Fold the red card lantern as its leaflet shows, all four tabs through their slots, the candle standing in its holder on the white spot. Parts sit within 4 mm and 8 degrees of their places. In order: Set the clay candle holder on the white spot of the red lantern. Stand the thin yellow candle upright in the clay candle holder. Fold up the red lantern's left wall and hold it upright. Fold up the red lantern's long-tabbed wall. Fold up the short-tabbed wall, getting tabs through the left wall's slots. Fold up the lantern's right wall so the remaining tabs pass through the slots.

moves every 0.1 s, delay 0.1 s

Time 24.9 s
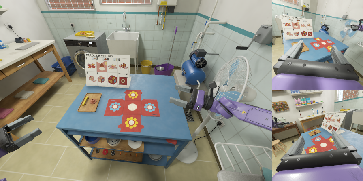C543 R550593349413507548548498588094e632557252 L395605313563507578578500437094e402528275

hold
R500497500 L500497500
R500491500e500491500 L500491500e500491500
R500481500e500482500 L500481500e500482500
R500472500e500473500 L500472500e501473500
R500466499e500469498 L500466499e503468499
R500466499e500469499 L500466499e503468499
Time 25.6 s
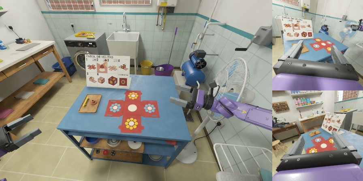C543 R550592349413507548548498588094e632556252 L395604313563507578578500437094e402527275

R500468500e500470499 L500468500e502469499
R500471500e500471500 L500471500e500471500
R500475500e500473501 L500475500e497474501
R500483500e500479502 L500483500e495481501
hold
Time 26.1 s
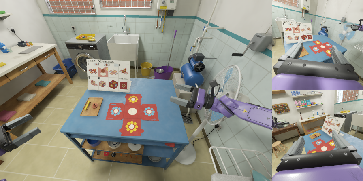C543 R550591349413507548548498588094e632557252 L395603313563507578578500437094e403527275

hold
hold
hold
B500500501
B500500506
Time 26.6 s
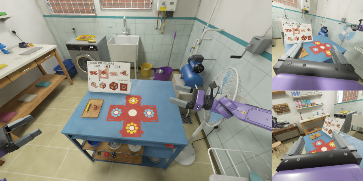C543 R550593349413507548548498588094e632557252 L395605313563507578578500437094e402528275

B500500514
B500500525
B500500534
R498500500 L499500499 B500500543
L499500499 B500500551
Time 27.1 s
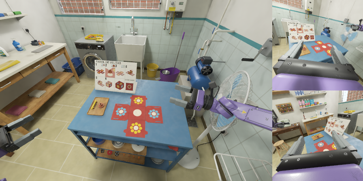C543 R550593349413507548548498588094e632557252 L395605313563507578578500437094e402528275

L499500499 B500500559
R499500500 L499500499 B500500566
B500500572
L499500499 B500500577
R499499500 B500500581
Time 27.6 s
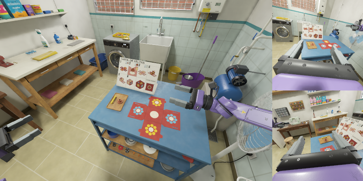C543 R549593349413507548548498588094e632557249 L394605313563507578578500437094e403528277

B500500584
B500500586
B500500588
B500500588
R500500500 B500500587
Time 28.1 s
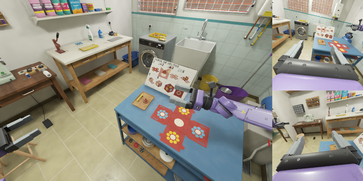C543 R549593349413507548548498588094e631557253 L394605313563507578578500437094e401528275

B500500584
B500500581
B500500577
B500500572
B500500565
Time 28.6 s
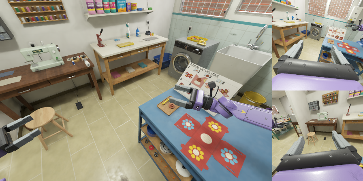C543 R549593349413507548548498588094e632557253 L394605313563507578578500437094e401528275

B500500558
B500500551
B500500543
R502500499 B500500533
L501500501 B500500523
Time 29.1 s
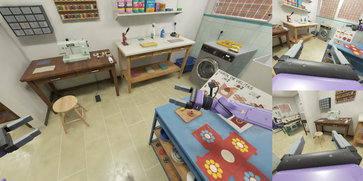C543 R549593349413507548548498588094e632557251 L394605313563507578578500437094e402528276

B500500514
L502499502 B502500504
B510500492
B523500476
R502501503 B538499461
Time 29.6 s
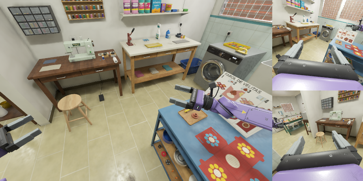C543 R550593349413507548548497588094e632558254 L395605314563507578578500437094e402528275

R503503506 B550498449
R504503506 L503502507 B559497441
B563496437
B563496437
B560497442
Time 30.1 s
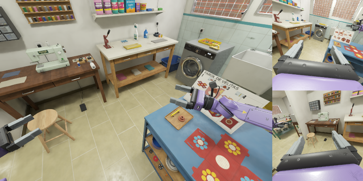C543 R550593348413507548548498588094e631557251 L395605313563507578578499437094e401528269

B552498451
L500499498 B541498460
L499499497 B527499472
B513499487
R498497495 L498498493 B503500494
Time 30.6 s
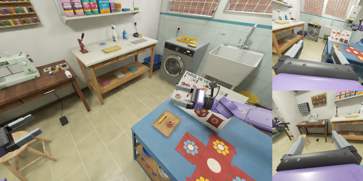C543 R550594348412507548548498588094e631557250 L395605313563507578578499437094e401528272

R497497495 B499500488
B500500475
R501501501 L501500502 B501499462
L503500504 B502499452
L503500503 B503499444
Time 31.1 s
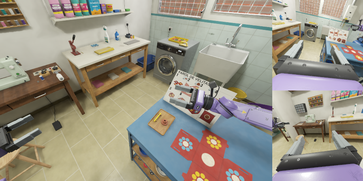C543 R550593349413507548548498588094e632557254 L395605313563507578578500437094e401528273

R502499498 B503499437
B503499430
L500500500 B503499424
B504499419
R502501501 B504499416
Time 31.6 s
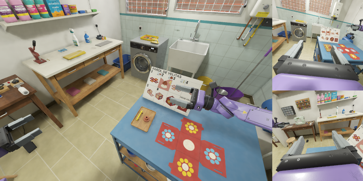C543 R550593348413507548548498588094e631557256 L395605313563507578578500437094e400528272

B503499415
L501499500 B503499415
B503499415
B504499417
B503499422
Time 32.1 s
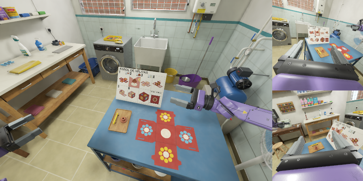C543 R550593348413507548548498588094e632557252 L395605314563507578578500437094e402528276

L500500500 B503499428
R499500500 B502499435
B502499442
L499500498 B502499450
B502499459
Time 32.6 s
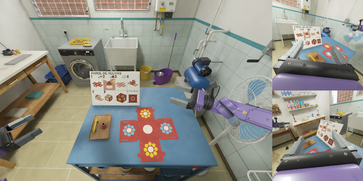C543 R550593348413507548548498588094e631557254 L395605314563507578578500437094e401528273

R499500500 B501499470
R498500500 B500499482
L498500499
R498499500 L498500498
hold
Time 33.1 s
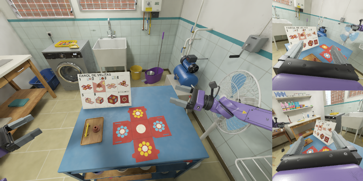C543 R550593348413507548548498588094e632557252 L395605313563507578578500437094e402528275

hold
hold
R500500500
hold
hold
R500500500 L502503506499498500471 B500500500
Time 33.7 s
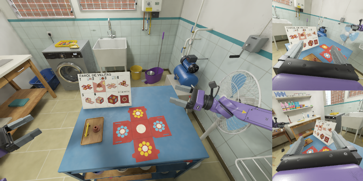C543 R550593349413507548548498588094e632557252 L395605313563507578578500437094e402528275

L505507514497495500500
L510513527495490501500
L515519538493486501500
L519524547491482501500
L521528552489479501500
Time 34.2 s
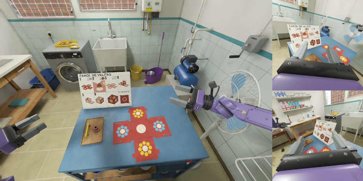C543 R550593349413507548548498588094e632557253 L397608320556510582583498444065e407530283

L522530554489478501500
L522531553489478502500
L519527542491482501500
L512522528493485501500e533502506
L510517519495489501500e471467471
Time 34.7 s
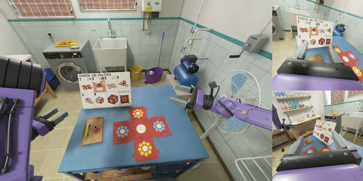C543 R550593349413507548548498588094e632557252 L405619340532524592595493468065e437540304

L509513515496491500500e451457462
L509512514496492500500e457467467
L511513515495492500500e473483478
L518523520493488501500e478493486
L526534524491484501500e477502492
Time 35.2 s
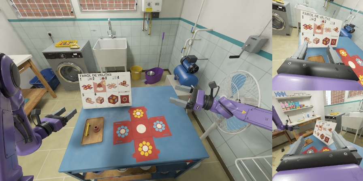C543 R550593349413507548548498588094e632557253 L409625347520529594598492482065e428531295

L531543524490481501500e475512500
L533547521489479501500e475521508
L533549513488478501500e480529515
L533549503487478501500e488534520
L532549488487478501500e503535525
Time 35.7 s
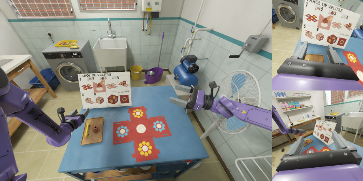C543 R550593349413507548548498588094e632557253 L419640356497539592600493507065e418535295

L529546475488478501500e517534528
L526544466489479501500e524533528
L523541462489480501500e527532526
L518533467491484501500e523527520
L513525474493488500500
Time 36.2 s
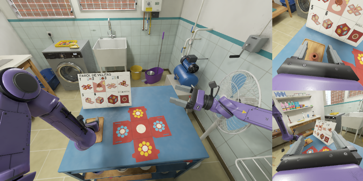C543 R550593349413507548548498588094e632557252 L431660346469554578592498538065e425551307

L508515485496493500500
L504507492498496500500
hold
hold
L500500500
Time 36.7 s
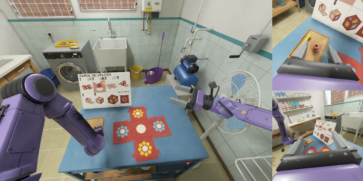C543 R550593349413507548548498588094e632557252 L434665341462557573589500546065e427554309

hold
L500501501500500500485
L498503503
L497508505
L494515510
L492522514
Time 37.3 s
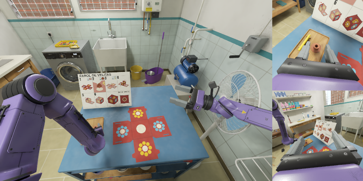C543 R550593349413507548548498588094e632557252 L434665342462557573589500546050e427555309

L490527518
L490529518
L491526516
L493521513
L495514509
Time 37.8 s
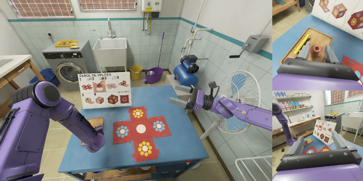C543 R550593349413507548548498588094e632557252 L430675348462557572589500546050e426564311

L497509506
hold
hold
L500501500
hold
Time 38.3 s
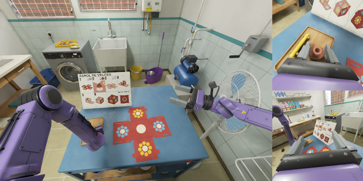C543 R550593349413507548548498588094e632557252 L429679351462557573589500546050e425567312

L500500500500501500460
L500500500500501500460
L500500500500500500471e502499500
Le504499501
hold
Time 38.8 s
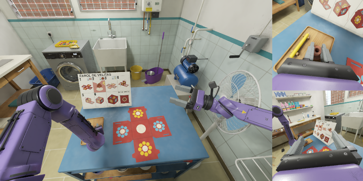C543 R550593349413507548548498588094e632557252 L429679351462557573589500546025e425567312

hold
hold
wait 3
L500495499
L500488499500501500500
L501476500500502500500
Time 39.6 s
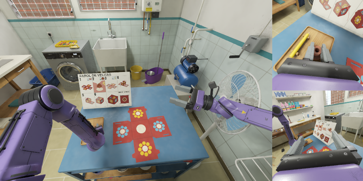C543 R550594349413507548548498588094e632558252 L429679350462557573589500546025e426567312

L505465501500504500500
L515462501500509500500
L528465502500514500500
L546476502500520500500e513478495
L560487503500523500500e523488501
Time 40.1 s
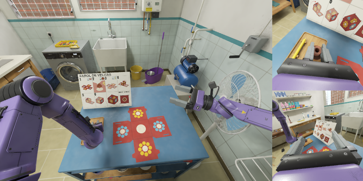C543 R550593349413507548548498588094e632558253 L434667351470558576593500537025e424557309

L570496503500525500500e529497505
L575500503500526500500e530502506
L576502502500527499500e529505506
L577502501500527499500
L576502501500527499500
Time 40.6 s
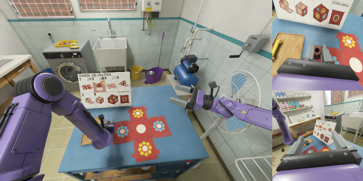C543 R550593349413507548548498588094e631557252 L461665352497558582600500504025e434554310

L577502500500526500500
L577502500500527500500e526507502
L577502500500526500500e525507502
L576503499500526499500e524509502
L574504499500525499500e522511502
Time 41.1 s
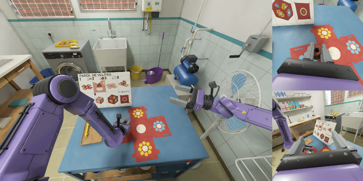C543 R550593349413507548548498588094e632557252 L491666352525558578595500469025e444556311

L565510499500522499500
L553516499500517500500
L536520500500511500500
L521521500
L509516500
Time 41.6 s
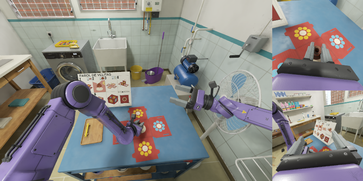C543 R550593349413507548548498588094e631557252 L513671352543558569585500447025e452562312

hold
hold
hold
hold
L500502500
L500505500
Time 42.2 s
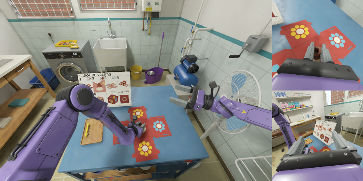C543 R550593349413507548548498588094e632557252 L515674352544557569584500446025e453567313

L500509500
L500512500
L500514500
L500514500
L500511500
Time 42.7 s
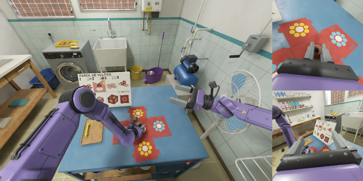C543 R550593349413507548548498588094e632557252 L515678352544558569584500446025e453570314

L500507500
hold
L500502500
hold
hold
L500502500499500500525
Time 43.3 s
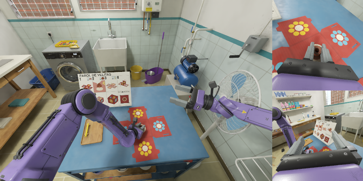C543 R550593349413507548548498588094e632557253 L515680352544557569584500446025e454573314

hold
hold
hold
L500499500
L499495498
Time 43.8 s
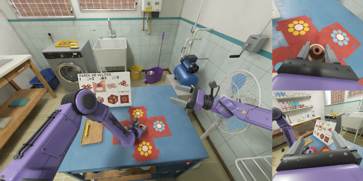C543 R550593349413507548548498588094e632557252 L515680352544558569584500446050e454573314

L498489497e500488499
L497477496e497478498
L494467496499499500500e494466496
L486463496495497501500e486459494
L475464497491495502500e477456492
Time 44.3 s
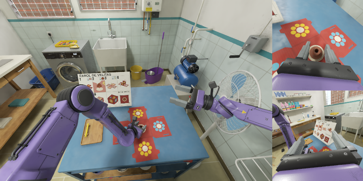C543 R550593349413507548548498588094e632557252 L514674351544558569584500446050e453568313

L461473499486492503500e470457490
L448483500482490503500e464461489
L438491500479488504500
L433495500478487504500
L431497500478487505500
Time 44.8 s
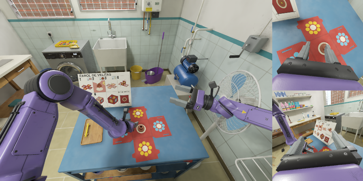C543 R550593349413507548548498588094e632557252 L497665351534573560590493457050e442552310

L431497499478487505500
L431497499477487505500
L431496499477487504500
L431496499477486504500
L431495499478486504500
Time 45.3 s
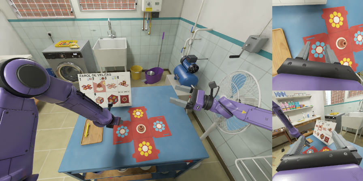C543 R550593349413507548548498588094e632557252 L470664350520589540596489476050e434540303

L431494499478487505500e532486492
L431494500478487505500e531495497
L430493499477487506500e530503502
L430494499477487506500e525512508
L430493498477487506500e521519512
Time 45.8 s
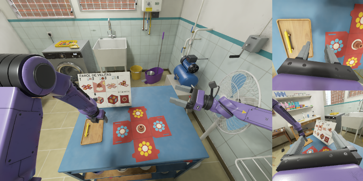C543 R550593349413507548548498588094e631557252 L444662350510598515599490496050e443535300

L432493499478487505500e514525516
L438496498480488505500e507530518
L446499498482490504500e503532518
L461506498487493503500
L474511498491495503500
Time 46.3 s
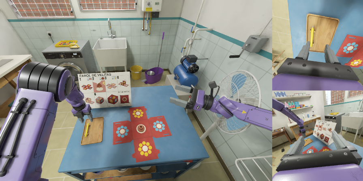C543 R550593349413507548548498588094e632557252 L420660349504599489599497514050e447543306

L487513498
L494512498
L498508499
L499504499500500500500
L500502500
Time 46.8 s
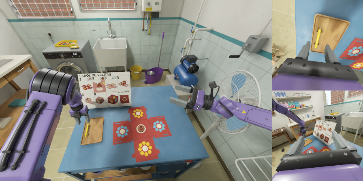C543 R550593349413507548548498588094e632557252 L415665349503598483598500517050e446551309

hold
hold
hold
L500505499500500500497
L500510499500500500497
L500520498500501500497
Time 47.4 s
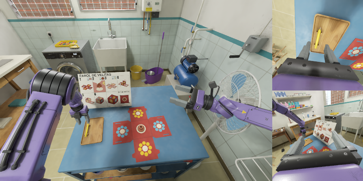C543 R550593349413507548548498588094e632557252 L415665349503598483598500517047e446551309

L501528499
L501534498500501500497
L501536498500501500500
L501532498501501500497
L500527497
